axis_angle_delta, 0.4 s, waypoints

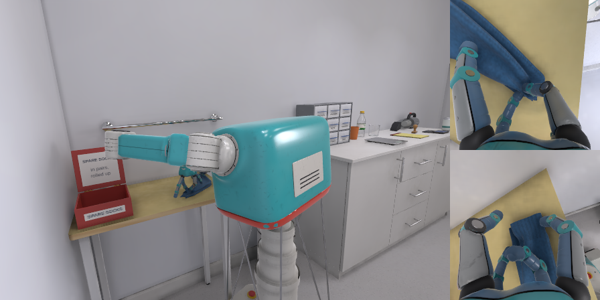R 546 -49 17, 61 5 -79, -79 -6 -62, 22, tips 0 -53 124, 40 0 123, 0 -17 79, -40 0 124. L 395 116 22, 1 0 -100, -97 -24 -1, 0, tips 0 3 119, 88 0 115, 0 -10 120, -87 0 115. Base. Camera -426 644 418, 72 -66 -22, -69 -73 -4

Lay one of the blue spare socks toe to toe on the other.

right gripper: 2.2; thumb: 0.0 0.0 0.0; index: 0.1 0.0 0.0; middle: 0.0 0.0 0.0; ring: -0.1 0.0 0.0
left gripper: 2.5; thumb: 0.0 1.5 0.2; index: 0.0 0.0 0.1; middle: 0.0 -1.1 0.2; ring: 0.0 0.0 0.0
base: 0.0 0.0 0.0
